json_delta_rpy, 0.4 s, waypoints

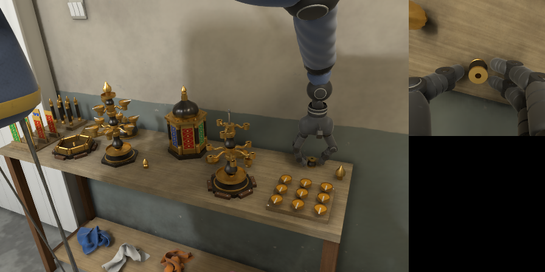R 929 -372 31, 7 3 -100, -51 86 -1, 38, tips 0 -31 177, 15 29 178, -15 29 178. Camera -69 -799 643, 65 62 -44, 67 -74 -6

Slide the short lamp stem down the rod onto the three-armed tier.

{"arm": {"position": {"x": 0.3, "y": 0.3, "z": -2.2}, "rotation": {"roll": 0.0, "pitch": -0.1, "yaw": 0.0}, "grip": 0.19, "thumb": {"thumb_x": 0.0, "thumb_y": 4.5, "thumb_z": 0.0}, "index": {"index_x": 0.0, "index_y": -4.5, "index_z": 0.0}, "middle": {"middle_x": 0.0, "middle_y": -5.0, "middle_z": 0.0}}}
